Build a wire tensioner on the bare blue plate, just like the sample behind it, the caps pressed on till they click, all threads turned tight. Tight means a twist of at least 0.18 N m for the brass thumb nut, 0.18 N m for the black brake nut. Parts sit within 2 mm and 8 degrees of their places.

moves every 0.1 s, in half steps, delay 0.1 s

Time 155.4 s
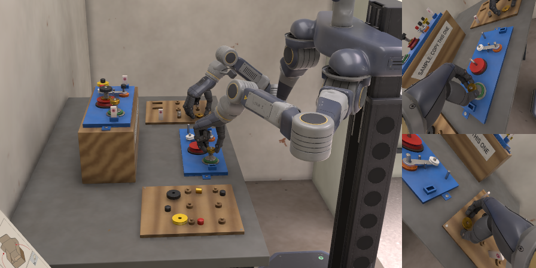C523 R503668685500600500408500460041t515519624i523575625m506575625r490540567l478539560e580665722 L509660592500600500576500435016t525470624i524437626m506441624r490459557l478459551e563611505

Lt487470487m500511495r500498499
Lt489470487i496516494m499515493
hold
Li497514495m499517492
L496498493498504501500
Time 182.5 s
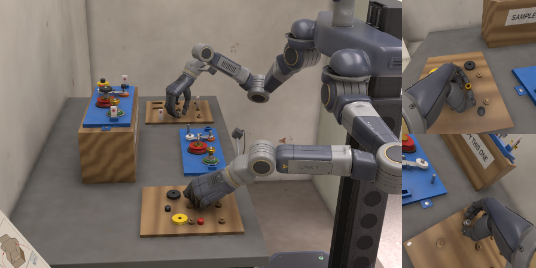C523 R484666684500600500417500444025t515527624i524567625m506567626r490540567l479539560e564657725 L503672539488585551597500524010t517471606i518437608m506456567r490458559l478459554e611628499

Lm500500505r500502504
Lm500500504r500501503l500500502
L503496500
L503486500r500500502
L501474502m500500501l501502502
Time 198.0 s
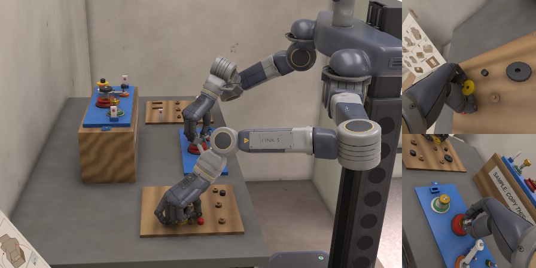C523 R501662612500600500422500437010t515532624i524558625m506556626r490543556l478542551e531646698 L488673511500600499591500541025t516481606i516426607m506456574r490460566l478461559e587611496

R501486502t500492500i500509500m500511500r500499502l500499501 Lt500498500i500504500
R503480503t500485500i500516500m500518500r500497503l501498505 Lt500501500i500501500
R501476507t500486500i500516500m500517500r500498506l500499504 Lt499499499i500503499m500500498r500500497l501500498
R493474519r500499504l501498504 Lt500497499m500500497
R486474533t500497500l501499504 L504500502t500495499i500505499m500500497r500500497l501500497
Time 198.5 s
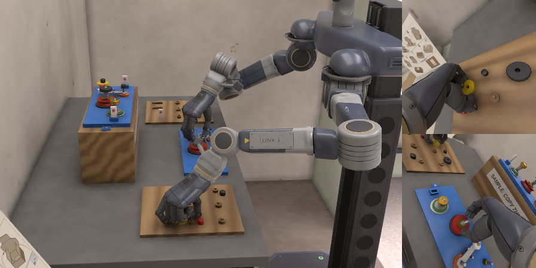C523 R500658613500600500422500437041t515519624i524574625m506575625r490540560l478540554e530644698 L488673511500600499591500541022t516479606i517429607m506456573r490460565l479461559e587612496

R481478542500498500500t500499500r500500502l501500504 L503492503i501505499m500500497r500500497
R479486547500494500500r500500502 L503482503m500500497r500500497l501500497
R483492538500486500500r500500502l500500502 L501472502m500500497r500500497
R489496528500480500500r500500502 L501464504m500500497r500500497l500500498
R489498525500478500500r500500502e508502509 L503442516m500500497l500500498e496466501
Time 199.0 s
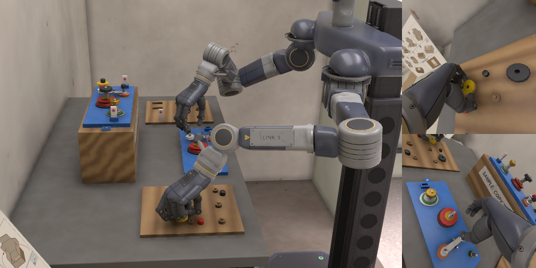C523 R495653623500600500426500433049t515515624i524578625m506579625r490540564l479539559e532643704 L489670511500600499591500541020t516478606i517430607m506456568r490460561l479461555e587610496

R488498529500478500500e512498524 L503426534m500500497r500499497l500499498e491456502
R481498545500478500500r500500501 L502434558500504500500e483462504
R473498557500476500500 L504456578500508500500m500499498l500499499e474474506
R471498561500476500500 L504478591500514500500e471488506
R472496560498478501500 L504492594500520500500r499499499l500499499e465496509
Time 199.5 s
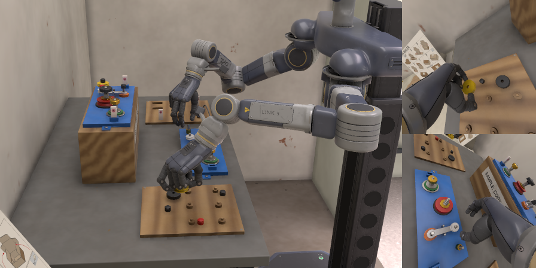C523 R490653633500600500442500419049t515515624i524578625m506579625r490540566l479539560e536643711 L489655523500600499592500538020t517478606i517429607m506456564r490459557l479460552e584601497

R472496560500478500500 L506498600502520499500e459494511
R472496560500478500500 L506498605502518499500e448496516
R471496561500478500500 L504500610500518500500m500500499r500498499e439498521
R471498561500476500500 L504500610500518500500e435496526
R472498560500476500500 L505500608500516500500e432496531
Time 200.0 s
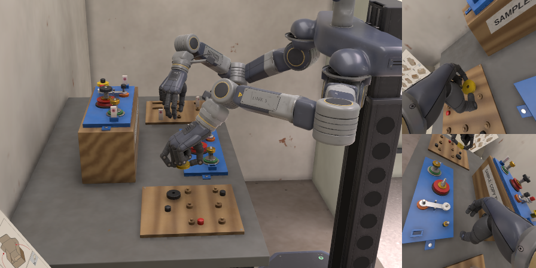C523 R482652649500600500461500408049t515515624i524578625m506579625r490540566l479539560e539641717 L490654551500600500598500521020t517478606i517429607m506455563r490458556l478459551e572600501

R473496557500478500500 L505498608500516500500e430498535
R473496555500478500500 L505498608500516500500e428498542
R477498551500478500500 L507500610502516499500e428498551
R483498538501478502500 L505500608502516499500e429500558
R488498529501478502500 L505498608501516502500e432498563
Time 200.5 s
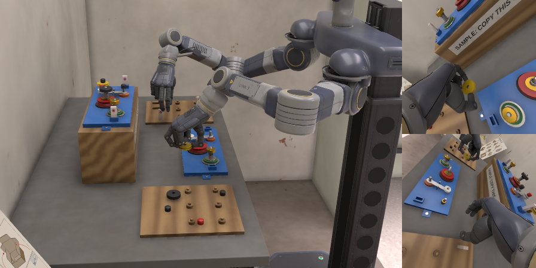C523 R474652665501600499482500402049t515515624i524578625m506579625r490540566l479539560e537636719 L491654582500600499600500506020t517478606i517429607m506455562r490457556l478459551e553598512

R491498523500480500500 L507498607501516502500
R490500522500484500500 L506498605500516500500
R486502527501490502500 L504498607500516500500e444502579
R486504533 L505500608501516502500e451500581
R486512533 L505498608501516502500e456504587
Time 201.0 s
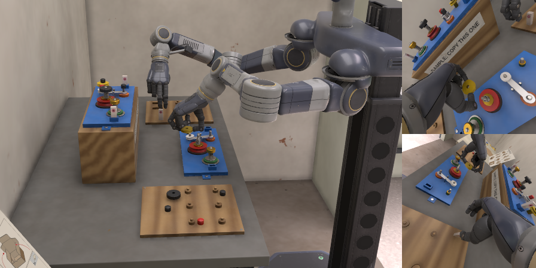C523 R470652673500600500499500400049t515515624i524578625m506579625r490540566l479539560e534631718 L492654611500600499600500490020t517478606i517429607m506455562r490457556l478459551e535598532

R489518528 L507498604500518500500e463508584
R495520515 L506500587502520499500e476506565
R500518503 L504504567503518500500
L504510560501510502500
L504518557501504502500
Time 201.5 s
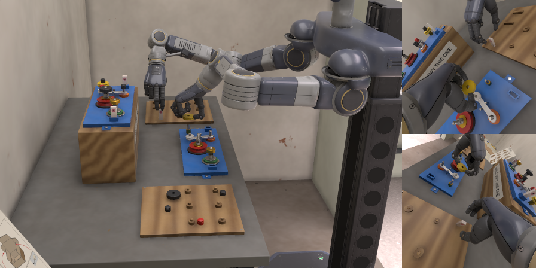C523 R467657679500600500499500400049t515515624i524578625m506579625r490540566l479539560e534631718 L493655638501600500596499474020t517478606i517429607m506455562r490457556l478459551e527600552

L505528540
L503532519e496514520
L501520504t501496499i500505499
R503500497
R503500497
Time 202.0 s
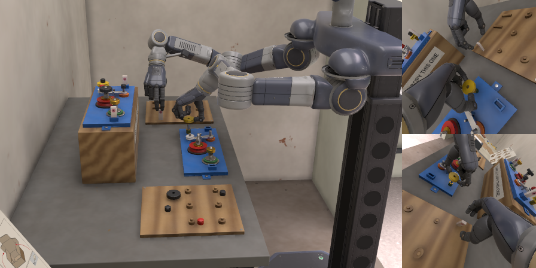C523 R467657679500600500499500400049t515515624i524578625m506579625r490540566l479539560e534631718 L493662647500600500596500472020t517478606i517429607m506455562r490457556l478459551e525603561

hold
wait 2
R502498496 L502498496
R503498495 L503500495
hold
R503498497
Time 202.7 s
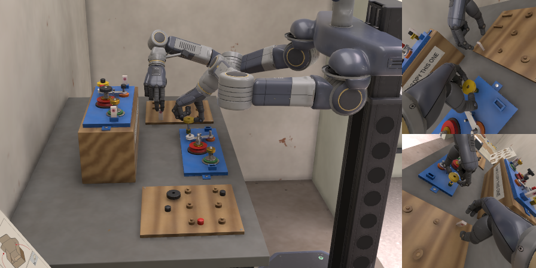C523 R467657678500600500499500400049t515515624i524578625m506579625r490540566l479539560e534631718 L493662647500600500596500472020t517478606i517429608m506455562r490457556l478459551e525603560

L502498499
hold
Rt500499500i499501500m500499500
Rt500494501i498508501m500489495
Rt500484501i495517501m499474480
Rt500478499i495523499m500469461
Rt500480497i494517497m501480458
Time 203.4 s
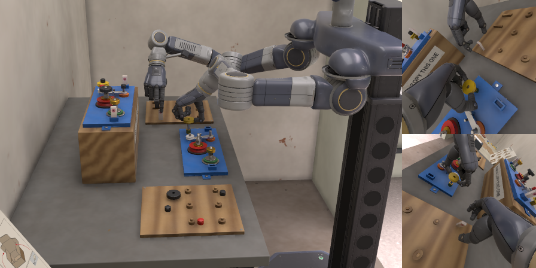C523 R467657678500600500499500400056t515504626i520592627m505557611r490540566l479539560e534631718 L493662647500600500596500472020t517478606i517429608m506455562r490457556l478459551e525603560

Rt500488498m501492473
Rm500499490
Ri499504499m500499497
Rm500500498
Rt500508501i499492500 L502500496
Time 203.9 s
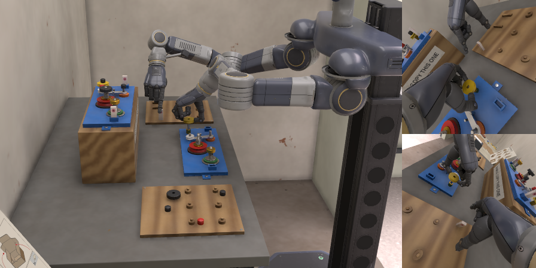C523 R467657678500600500499500400071t515488623i515604624m506543575r490540566l479539560e534631718 L493662647500600500596500472020t517478606i517429608m506455562r490457556l478459551e525603560

Rt500516501i500486501 L500504494
Rt500515501i500485501 L500506494
R502500499t500512500i500487500 L500506497
Rt500513500i500488500 L502508499
R503500497t500513500i500489500 L503512500
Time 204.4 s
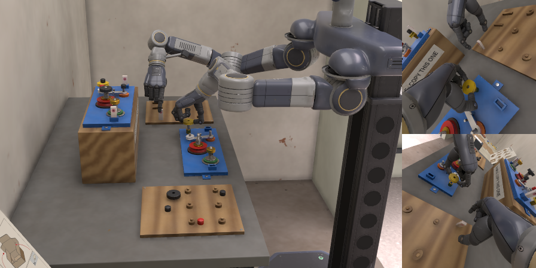C523 R467657678500600500499500400042t515507624i515584625m506544574r490540566l479539560e534631718 L493663646500600500596500472020t517478606i517429608m506455562r490457556l478459551e525604560

R503500497t500512500i500488500 L503514497
R503500497500498500500t500509500i500488500 L503516497
R503500497t500509500i500489500 L503516497
R502500499t500509500i500495500 L502514499t499497499
Rt500501499i500497499 L502510499
